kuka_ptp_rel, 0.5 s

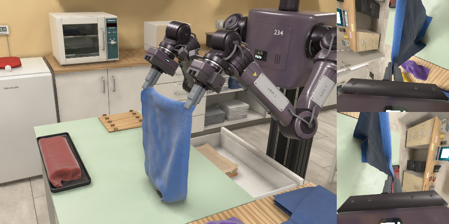R joints 38 6 -27 107 23 -107 -85, 605 -112 1155, 59 0 -81, 81 -1 59, 4. L joints 38 6 -26 108 19 -107 -82, 603 107 1157, 59 0 -81, -81 0 -59, 4. Torso joints 799. Base. Camera 1158 757 1482, -55 -75 -38, -81 59 2

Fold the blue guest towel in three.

R: PTP_REL {A1 0.46, A2 -0.19, A3 0.11, A4 -0.16, A5 -0.32, A6 -0.36, A7 0.19}
L: PTP_REL {A1 0.57, A2 -0.03, A3 -0.06, A4 -0.01, A5 0.19, A6 -0.57, A7 -0.12}
L: GRIP(4.2)
SET_torso({t1 45.3})
